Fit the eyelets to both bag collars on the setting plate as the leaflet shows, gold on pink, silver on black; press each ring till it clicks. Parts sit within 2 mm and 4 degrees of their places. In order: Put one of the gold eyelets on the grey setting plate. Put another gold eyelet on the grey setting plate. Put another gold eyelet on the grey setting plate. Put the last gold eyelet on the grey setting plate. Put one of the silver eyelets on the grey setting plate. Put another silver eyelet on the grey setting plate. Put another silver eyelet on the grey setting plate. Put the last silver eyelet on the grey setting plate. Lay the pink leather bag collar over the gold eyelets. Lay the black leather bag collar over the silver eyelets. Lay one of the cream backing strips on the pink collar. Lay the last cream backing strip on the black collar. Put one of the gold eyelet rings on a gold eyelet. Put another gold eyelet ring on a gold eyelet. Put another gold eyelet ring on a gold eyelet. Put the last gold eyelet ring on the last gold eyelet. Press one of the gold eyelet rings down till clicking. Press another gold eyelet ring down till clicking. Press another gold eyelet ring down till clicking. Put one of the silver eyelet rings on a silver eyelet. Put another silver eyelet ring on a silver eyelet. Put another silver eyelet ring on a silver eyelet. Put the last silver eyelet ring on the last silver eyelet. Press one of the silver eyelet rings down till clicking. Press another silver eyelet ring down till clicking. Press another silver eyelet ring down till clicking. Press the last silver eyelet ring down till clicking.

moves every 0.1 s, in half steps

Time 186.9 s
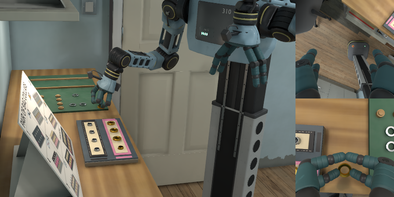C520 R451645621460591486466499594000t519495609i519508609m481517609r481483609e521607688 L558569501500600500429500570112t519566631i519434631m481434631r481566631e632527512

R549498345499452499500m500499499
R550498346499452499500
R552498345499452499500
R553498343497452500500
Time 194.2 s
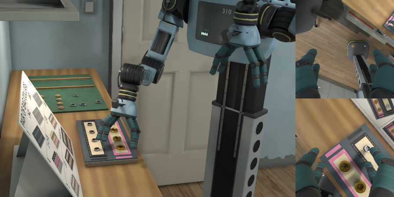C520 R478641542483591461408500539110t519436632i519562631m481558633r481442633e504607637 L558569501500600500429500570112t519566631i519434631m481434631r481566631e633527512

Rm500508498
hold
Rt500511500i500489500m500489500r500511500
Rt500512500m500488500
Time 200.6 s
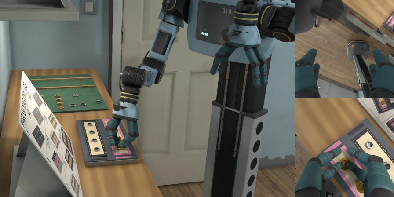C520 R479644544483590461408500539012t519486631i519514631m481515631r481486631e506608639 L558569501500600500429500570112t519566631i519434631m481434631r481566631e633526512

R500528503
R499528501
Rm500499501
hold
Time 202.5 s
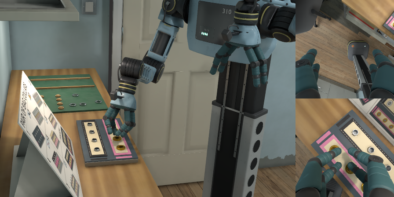C520 R476639557481591462411500546012t519486631i519514631m481514631r481485632e505610649 L558569501500600500429500570112t519566631i519434631m481434631r481566631e633527512

R490504534
hold
hold
hold
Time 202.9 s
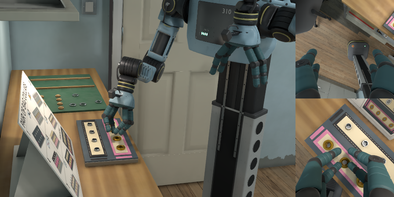C520 R474640561480591463412501548012t519486631i519514631m481514631r481485631e505611653 L558569501500600500429500570112t519566631i519434631m481434631r481566631e632527512

hold
R501508501
R501516501
R501518501
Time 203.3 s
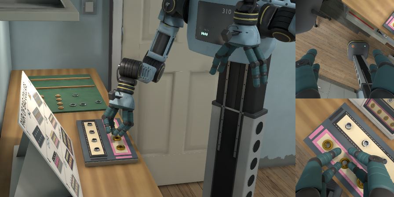C520 R475642561480591463412500548012t519486631i519514631m481514631r481485631e506611653 L558569501500600500429500570112t519566631i519434631m481434631r481566631e632527512

R500516503
R500516503
R500520503
R500522503
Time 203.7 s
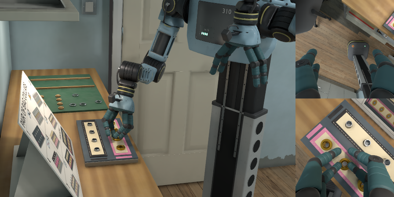C520 R474644561480591463412500548012t519486631i519514631m481514631r481485631e506611653 L558569501500600500429500570112t519566631i519434631m481434631r481566631e632526512

R500526503
R500528503
R500530503
Rr500500501
R500528503
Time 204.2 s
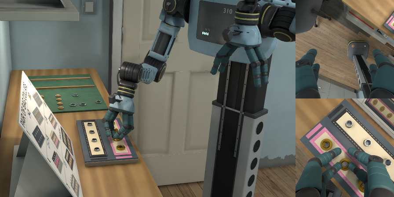C520 R475644561480590463412500548012t519486631i519514631m481515630r481486630e506611653 L558569501500600500429500570112t519566631i519434631m481434631r481566631e632526512

R500518503
R500508503
R500498503m500499502
R500488503
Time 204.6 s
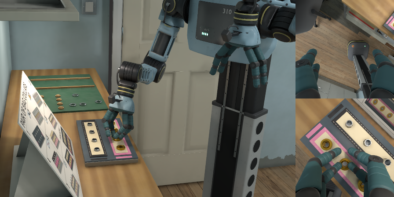C520 R475644561480591463412500548012t519486631i519514631m481514631r481486631e506611653 L558569501500600500429500570112t519566631i519434631m481434631r481566631e632527512

R500478503
R501472504
R501476504m500500499
hold
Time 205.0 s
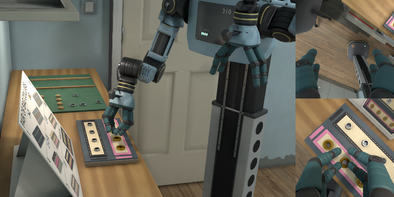C520 R475640561480591463412500548012t519486631i519514631m481514632r481486631e506611653 L558569501500600500429500570112t519566631i519434631m481434631r481566631e633527512

hold
hold
hold
R497500520500504500500
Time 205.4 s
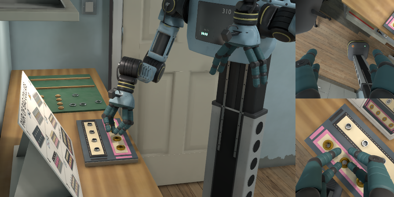C520 R474640561480591463412500548012t519486631i519514631m481514631r481486631e506611652 L558569501500600500429500570112t519566631i519434631m481434631r481566631e632527512

R492500538500508500500
R485500560500512500500e501502548
R482500574500514500500
R482500574500514500500
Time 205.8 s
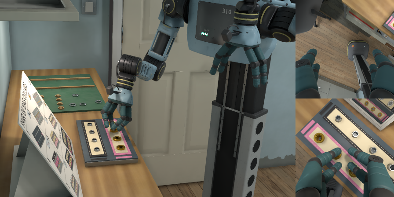C520 R472640571478591464416501554012t519486631i519514631m481514631r481486631e506611660 L558569501500600500429500570112t519566631i519434631m481434631r481566631e633527512

R484500565500514500500
R490502542
hold
hold
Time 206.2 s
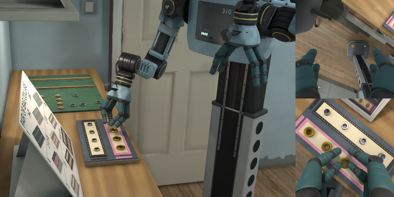C520 R470640577476591465419501558012t519486631i519514631m481514631r481486631e508611666 L558569501500600500429500570112t519566631i519434631m481434631r481566631e632527512

hold
hold
hold
R501506501
R501514501
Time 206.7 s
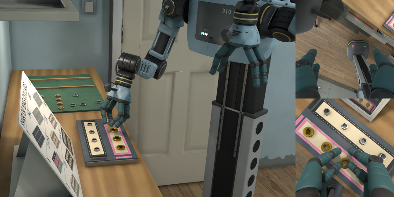C520 R470641577476591465419501558012t519486631i519514631m481514631r481486631e508611666 L558569501500600500429500570112t519566631i519434631m481434631r481566631e632527512

R501518501
R501518501
R500518503
R500520503
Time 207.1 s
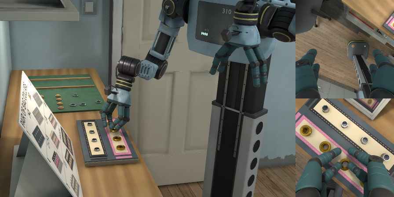C520 R470643577476591465419500558012t519486631i519514631m481514630r481486631e509611667 L558569501500600500429500570112t519566631i519434631m481434631r481566631e632527512

R500524503
R501528501m500501501
R501530501m500502502r500501499
R503532503
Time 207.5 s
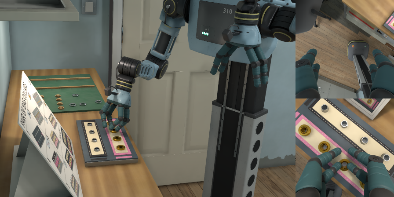C520 R470644577475590466419499558012t519486631i519514631m481512628r481484631e509611666 L558569501500600500429500570112t519566631i519434631m481434631r481566631e632526512

Rm500503504
R497502500500500500500t500499500i500501500m500504504
Rm500505505
R497502500m500506505
Rm500507504
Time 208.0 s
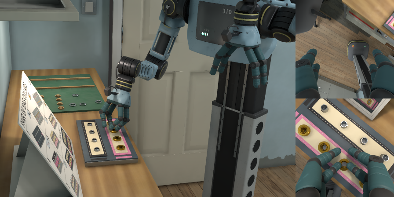C520 R470644577474591467419498558014t519485631i519515631m481511630r481484631e508611666 L558569501500600500429500570112t519566631i519434631m481434631r481566631e632527512

Rm500508504
R499504501m500509504
R499502501r500501500
R500502503m500509503r500499500
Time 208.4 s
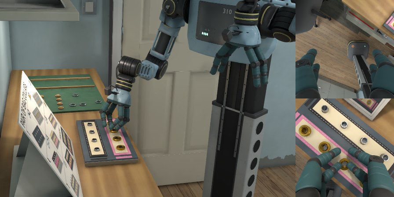C520 R470643577474591466419499558014t519485631i519515631m481512632r481486631e509611666 L558569501500600500429500570112t519566631i519434631m481434631r481566631e632527512

R500500503m500510502r500499500
R500498503
Rm500505500
R501490504499500499500m500497498
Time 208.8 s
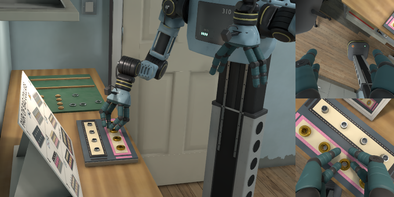C520 R470643577475591466419499558014t519485631i519515631m481521633r481485631e509611666 L557569501500600500429500570112t519566631i519434631m481434631r481566631e632527512

R504482504497500497500m500495498
R504480504m500495498
R501486504m500497499
R500494503 L500500503
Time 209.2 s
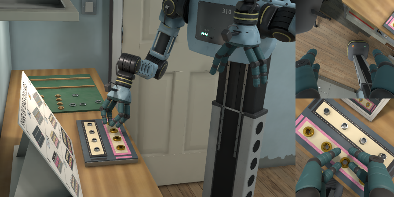C520 R470640578476590465419501558014t519485631i519515631m481516631r481485631e509611666 L558569501500600500429500570112t519566631i519434631m481434631r481566631e632527512

hold
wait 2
Rt500498501i500502501m500502501r500498501
Rt500485504i500515504m500514504r500486504
Rt500468504i500533504m500533504r500467504
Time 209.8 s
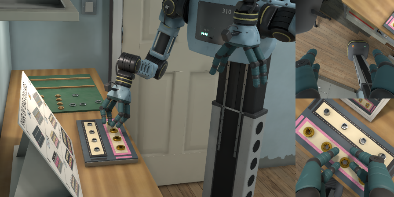C520 R470640578476590465419501558029t519477634i519522633m481522633r481478633e509611666 L558569501500600500429500570112t519566631i519434631m481434631r481566631e632527512

Rt500458500i500544500m500544500r500456500
Rt500463496i500539497m500539497r500461497
Rm500525495
Ri500512497r500488497
